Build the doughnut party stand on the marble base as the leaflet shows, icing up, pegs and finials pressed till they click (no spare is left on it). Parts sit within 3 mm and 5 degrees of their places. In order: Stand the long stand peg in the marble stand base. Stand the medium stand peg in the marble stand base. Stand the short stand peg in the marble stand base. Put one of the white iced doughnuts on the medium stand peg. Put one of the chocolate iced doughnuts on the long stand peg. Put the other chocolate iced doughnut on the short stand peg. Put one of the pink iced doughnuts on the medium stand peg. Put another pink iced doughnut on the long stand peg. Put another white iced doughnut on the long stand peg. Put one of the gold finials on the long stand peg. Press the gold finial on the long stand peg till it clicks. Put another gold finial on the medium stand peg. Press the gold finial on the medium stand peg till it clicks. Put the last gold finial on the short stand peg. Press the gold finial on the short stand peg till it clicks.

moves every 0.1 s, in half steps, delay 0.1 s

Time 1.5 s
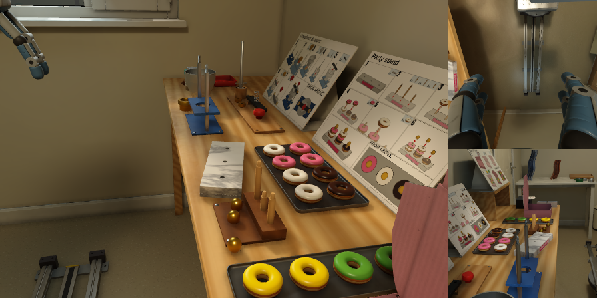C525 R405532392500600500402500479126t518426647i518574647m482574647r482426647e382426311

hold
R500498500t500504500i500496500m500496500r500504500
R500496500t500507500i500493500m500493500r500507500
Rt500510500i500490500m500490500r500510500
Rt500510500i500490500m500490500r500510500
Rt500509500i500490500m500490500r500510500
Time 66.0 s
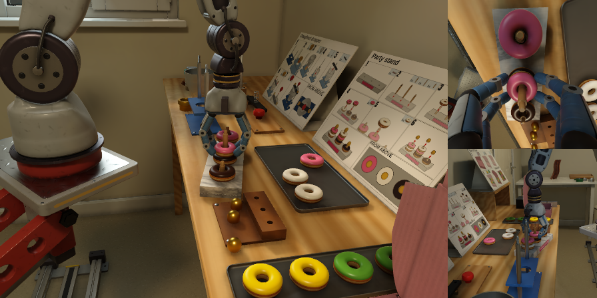C525 R502586439500600500600500492041t519471646i518528646m482528646r482471647e462438427

Rt500496500i500503500m500504500r500497500
Rt500492500i500508500m500507500r500492500
Rt500494500
R500492500m500505500r500495500
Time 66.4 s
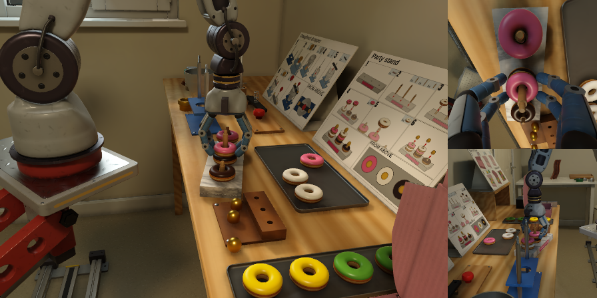C525 R502586439500600500600500492051t519465646i518533646m482533646r482467647e463438427

R500474500
R502450500
R510426496
R526418490500496500500
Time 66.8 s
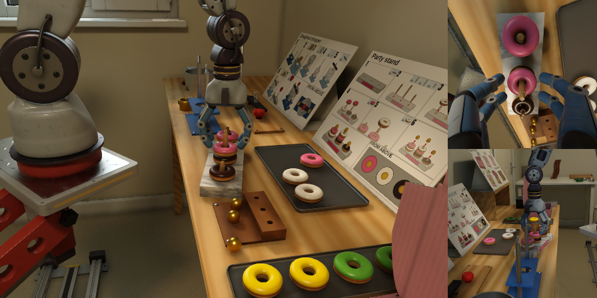C525 R502579439500600500600500492057t519463646i518536646m482536646r482464647e458435425

R554432483500492500500
R578462475500486500500
R594498469500484500500
R596526467500484500500
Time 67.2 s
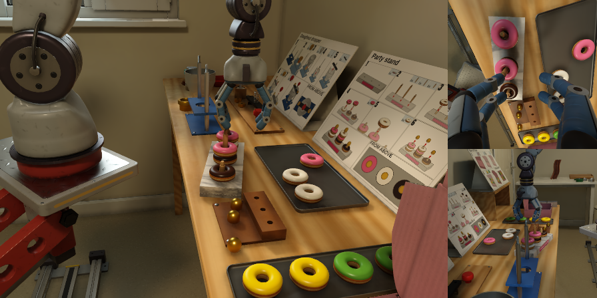C525 R512568436501600500600499497057t519463646i518536646m482536646r482464647e452433421

R596544469500484500500
R590548471500484500500
R586552473498484500500
R574552475498484498500
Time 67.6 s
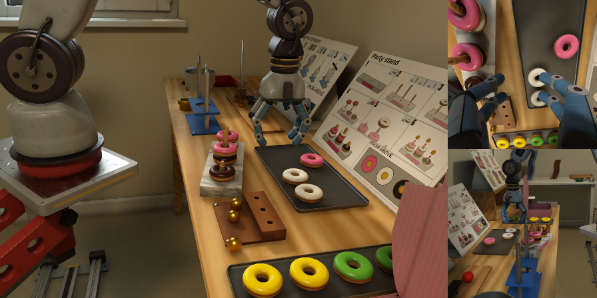C525 R533576429500600501599500510057t519463646i518536646m482536646r482464647e470441420

R552548483500484498500
R528538490500486498500
R512520496
hold
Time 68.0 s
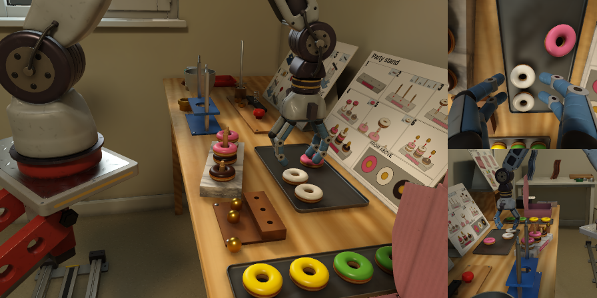C525 R543585426500600500598500521057t519463646i518536646m482536646r482464647e482449419

R500500500500500500500
hold
hold
R498520500
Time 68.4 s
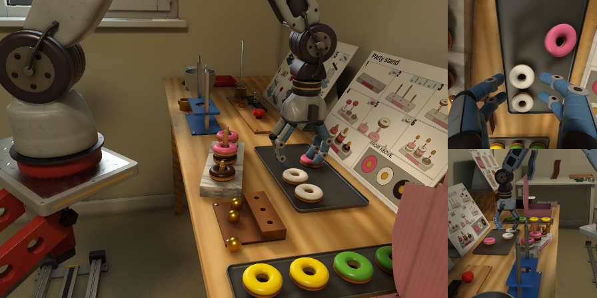C525 R543586426500600500598500521057t519463646i518536646m482536646r482464647e483450419

R496540500
R498550502
R498540500t500501500i500499500m500499500r500502500
R500532500t500505500i500495500m500495500r500505500
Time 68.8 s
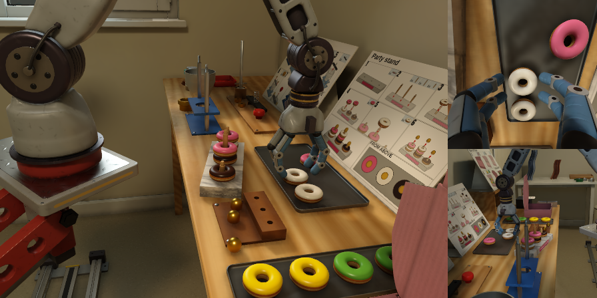C525 R543593426500600500598500521057t519463646i518536646m482536646r482464647e486453420

R500520500t500508500i500492500m500492500r500509500
R500510500i500495500m500496500r500505500
R500502500i500495500m500496500r500505500
Rt500504500i500500501m500496500r500504500
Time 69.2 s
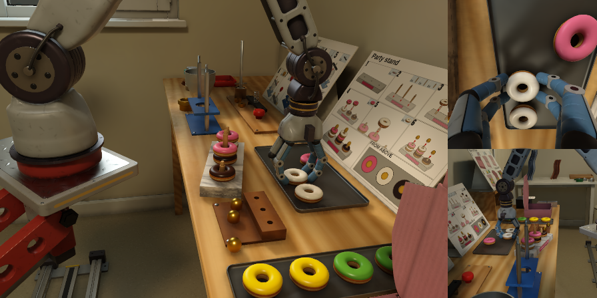C525 R542597426500600500598500521044t519470646i518531646m482531646r482470647e489455420

Rt500499500
Rt500501500i500497499m500498500r500503499
R500494500t500503500i500492498m500495499r500506499
R500484500i500493498
R498464500m500495499r500506499
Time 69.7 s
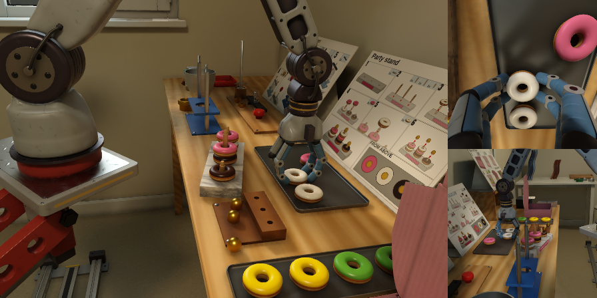C525 R543596426500600500598500521042t519471646i518529646m482530646r482471647e489455420

R492444504
R468428512500506500500i500496499
R444424519500512500500
R422430525500516500500t500502499
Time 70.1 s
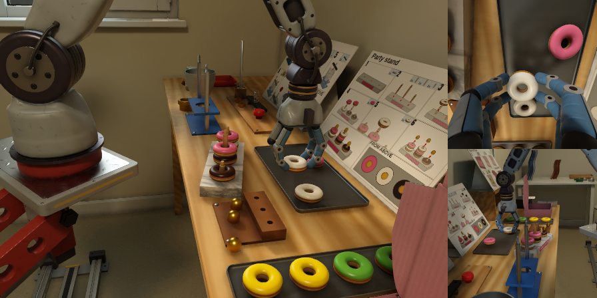C525 R540586427500600500598500520041t519472647i518528646m482529646r482473647e481449420

R412442529500516500500
R406450531500516502500
R404454531500516502500i500496500
R404458531500516502500
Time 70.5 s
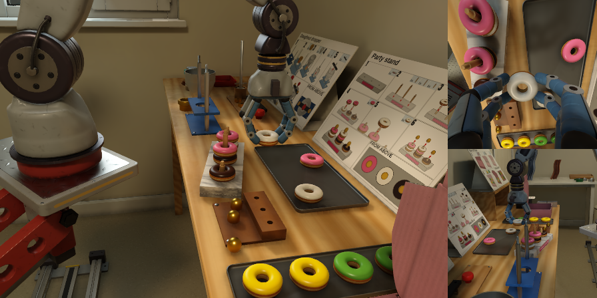C525 R523573432501600500600499509040t519472646i518528646m482528646r482473647e463437421

R408464531500516500500
R428484525502516502500
R450502517502514502500
R476510508500510502500
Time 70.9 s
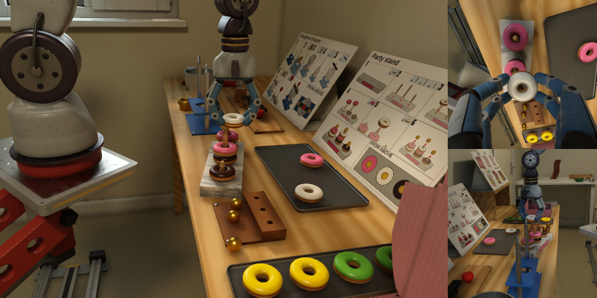C525 R505566438501600500600499497039t519472646i518528646m482528646r482473646e446431421

hold
hold
hold
R502508500
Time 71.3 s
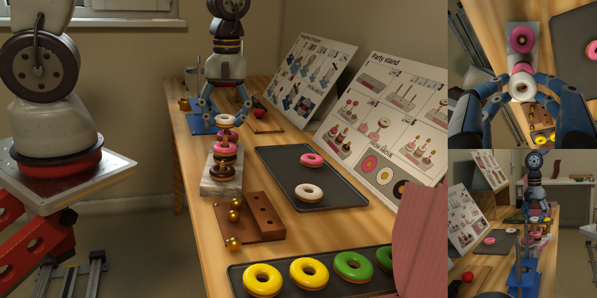C525 R501568439500600500600500493039t519472646i518527646m482528646r482474646e445430421

R502518500
R502536500
R502548500
R500552500
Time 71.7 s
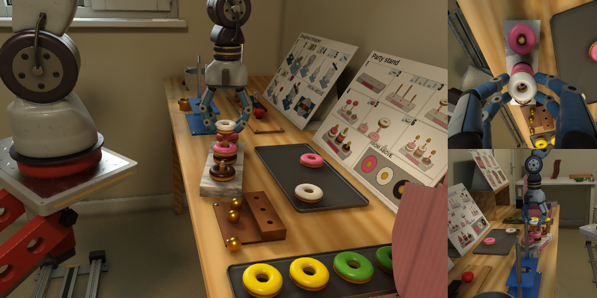C525 R502573439500600500600500493039t519472646i518527646m482528646r482474646e449432422

R498544500i500498499m500498499r500502499
R500528500t500501500i500499500m500499500r500501500
R500514500t500499500i500501500m500501500r500499500
hold
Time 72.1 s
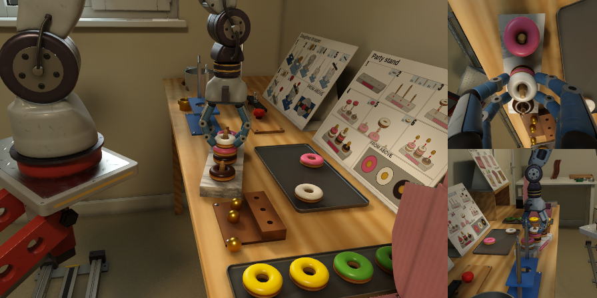C525 R502580439500600500600500493039t519472646i518527646m482528646r482473646e457435425

Rt500499500i500501500m500502500r500499500
Rt500498500i500502500r500499500
Rt500496500i500504500m500504500r500497500
Rt500493500i500508500m500507500r500490500
hold
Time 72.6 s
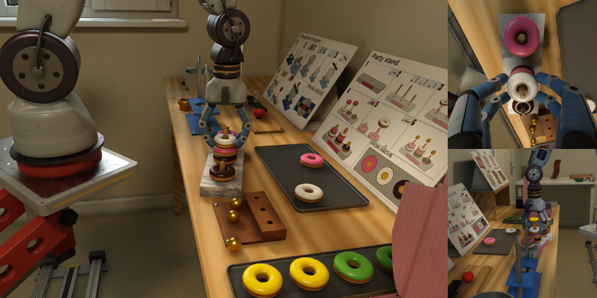C525 R502581439500600500600500493046t519469646i518531646m482531646r482471646e457435425

Rr500494500
hold
R500488500
R500472500
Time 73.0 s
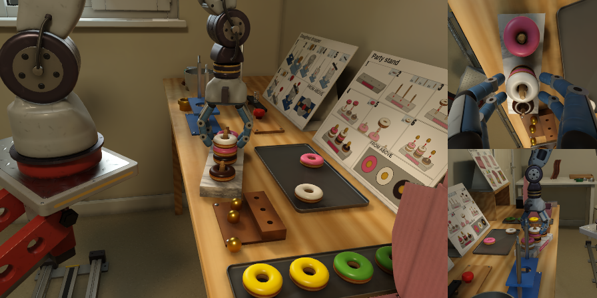C525 R502580439500600500600500493056t519464646i518536646m482536646r482463646e457435425

R500458484
R500456462i500499500r500501500
R501472436500510500500t500504500i500496500m500496500r500504500
R501498418500524500500t500507500i500493500m500493500r500508500
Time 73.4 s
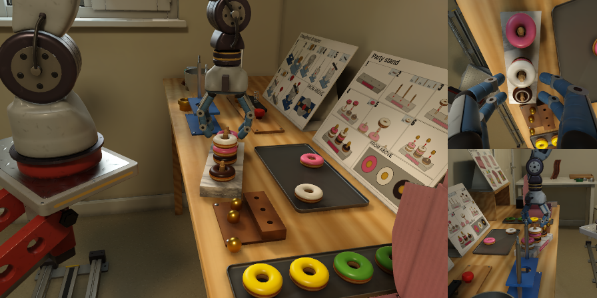C525 R502573436500600500600500493056t519464646i518536646m482536646r482464646e450432421

R501518406500534500500t500510500i500490500m500490500r500510500
R499524404500538500500t500502500i500496500m500496500r500504500
R499526406500538500500i500500501m500501500
R501526406498536500500t500501500i500499500m500499500r500502500
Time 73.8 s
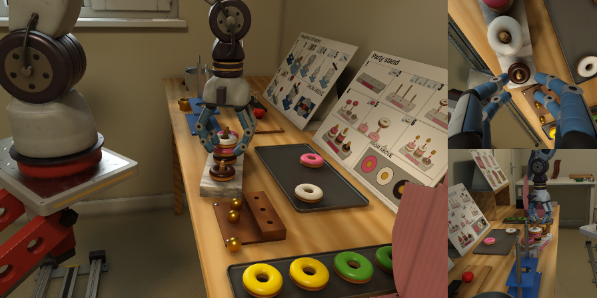C525 R502576416500600501595500469041t519471646i518528646m482528646r482472647e451432414

R501526406498536500500t500500501i500499500m500500501r500501500
R501528406498536500500t500504499i500493498m500494499r500506498
R501526410498538500500t500501500i500498500m500499500r500502500
R501526414498538500500i500500501r500500501
